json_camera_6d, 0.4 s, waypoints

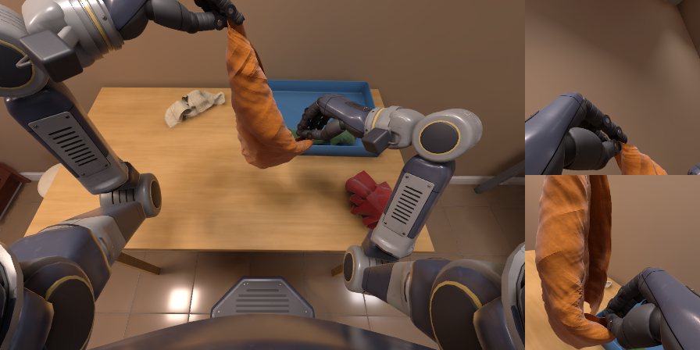R 88 -84 486, -51 34 79, -40 -91 13, 0, tips 13 50 120, 19 55 126, 4 54 125, -13 49 122, -27 51 109. L -44 -203 302, 74 1 67, -37 84 40, 0, tips 15 -48 123, 25 -51 126, 3 -46 124, -12 -46 122, -28 -49 110. Base. Head 0 60. Camera 1522, 0 -50 -87
{"right": {"position": [0.088, -0.084, 0.486], "rotation": [-0.764, 0.249, -0.596, -0.398, -0.908, 0.131], "gripper": 0.000, "thumb": [0.013, 0.050, 0.120], "index": [0.019, 0.055, 0.126], "middle": [0.004, 0.054, 0.125], "ring": [-0.013, 0.049, 0.122], "little": [-0.027, 0.051, 0.109]}, "left": {"position": [-0.044, -0.203, 0.302], "rotation": [0.559, 0.542, -0.628, -0.369, 0.841, 0.396], "gripper": 0.000, "thumb": [0.015, -0.048, 0.123], "index": [0.025, -0.051, 0.126], "middle": [0.003, -0.046, 0.124], "ring": [-0.012, -0.046, 0.122], "little": [-0.028, -0.049, 0.110]}, "base": [0.000, 0.000, 0.000], "head": [0.000, 1.045]}

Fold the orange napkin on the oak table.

{"right": {"position": [0.089, -0.085, 0.486], "rotation": [-0.764, 0.249, -0.595, -0.398, -0.908, 0.131], "gripper": 0.000, "thumb": [0.018, 0.065, 0.112], "index": [0.019, 0.039, 0.119], "middle": [0.004, 0.049, 0.122], "ring": [-0.013, 0.049, 0.122], "little": [-0.027, 0.051, 0.109]}, "left": {"position": [-0.044, -0.203, 0.302], "rotation": [0.558, 0.541, -0.629, -0.369, 0.841, 0.396], "gripper": 0.000, "thumb": [0.018, -0.072, 0.110], "index": [0.019, -0.034, 0.119], "middle": [0.005, -0.039, 0.121], "ring": [-0.012, -0.047, 0.122], "little": [-0.028, -0.048, 0.109]}, "base": [0.000, 0.000, 0.000], "head": [-0.010, 1.040]}
